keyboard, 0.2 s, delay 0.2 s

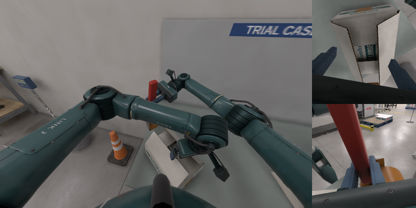R -28 289 389, -82 25 -51, -56 -17 81, 22. L 119 402 201, -6 97 23, -97 0 -23, 107. Base. Camera 608, 0 62 79, 100 0 0

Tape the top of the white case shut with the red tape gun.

R> x22 L> f16 x24
